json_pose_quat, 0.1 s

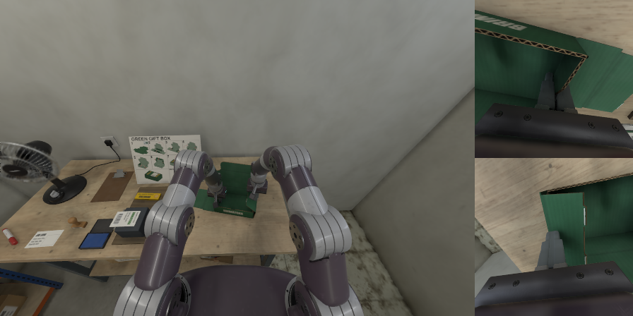R 487 -90 97, -1 -1 -100, 16 99 -1, 0. L 521 111 17, 13 -2 -99, 12 99 -1, 7. Base. Camera 25 1 818, 73 1 -69, 1 -100 0
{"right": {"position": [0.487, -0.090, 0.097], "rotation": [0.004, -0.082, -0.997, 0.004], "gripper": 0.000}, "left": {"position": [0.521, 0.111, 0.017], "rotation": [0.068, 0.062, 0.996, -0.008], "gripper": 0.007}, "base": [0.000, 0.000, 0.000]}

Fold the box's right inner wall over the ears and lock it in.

{"right": {"position": [0.487, -0.088, 0.094], "gripper": 0.040}, "left": {"position": [0.521, 0.111, 0.013], "rotation": [0.069, 0.062, 0.996, -0.007], "gripper": 0.000}}
